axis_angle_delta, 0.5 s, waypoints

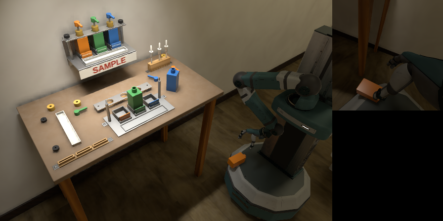R 135 -171 454, 34 -6 -94, -18 -98 0, 88, tips 15 -5 124, 21 98 125, 4 98 125. Base. Camera 1219 369 1720, -46 -58 -67, -79 61 2

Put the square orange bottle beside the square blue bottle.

position: 0.1 0.1 -10.0; rotation: 0.24 -0.92 -0.31 0.1; gripper: 8.9; thumb: 0.0 0.0 0.0; index: 0.0 0.0 0.0; middle: 0.0 0.0 0.0
base: 0.0 0.0 0.0
